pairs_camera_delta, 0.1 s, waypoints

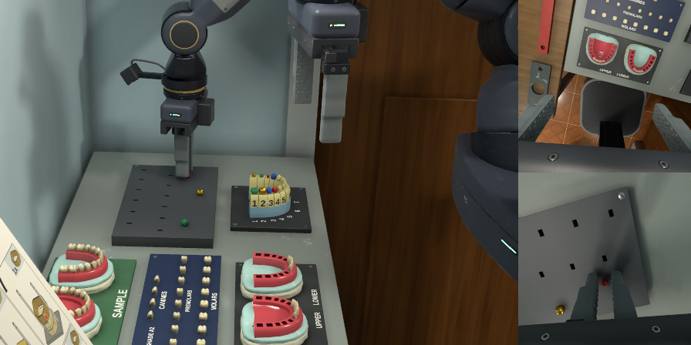R -119 -10 1371, -4 92 40, 16 -39 91, 14. L 60 -66 918, -4 92 40, -19 -40 90, 110. Base. Camera 580, 4 -92 -40

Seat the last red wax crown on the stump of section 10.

R: position x=+0 y=+3 z=+2 rotation rx=+0.0 ry=-0.7 rz=-0.3 | L: position x=+0 y=+0 z=+0 rotation rx=+0.0 ry=+0.0 rz=+0.1 | base forward=+0 left=+0 turn_left=+0.0
